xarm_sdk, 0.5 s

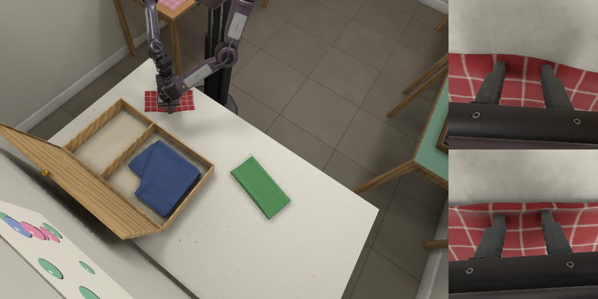R 337 -29 17, 10 10 -99, -72 70 0, 40. L 415 48 14, -9 -10 -99, 71 -70 0, 41. Base. Camera 937 681 1208, -39 -19 -90, -59 80 9
right.set_servo_cartesian([337.4, -28.5, 17.3, -180.0, 7.8, -134.3])
right.set_gripper_position(311)
left.set_servo_cartesian([414.8, 48.1, 14.5, 179.8, 8.0, 45.4])
left.set_gripper_position(313)
base.move(0.0, 0.0, 0.0)

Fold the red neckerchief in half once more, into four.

right.set_servo_cartesian([338.1, -28.0, 14.3, -180.0, 7.8, -134.3])
right.set_gripper_position(265)
left.set_servo_cartesian([414.8, 48.5, 11.7, 179.8, 8.1, 45.4])
left.set_gripper_position(267)
base.move(-0.1, -0.1, 0.0)
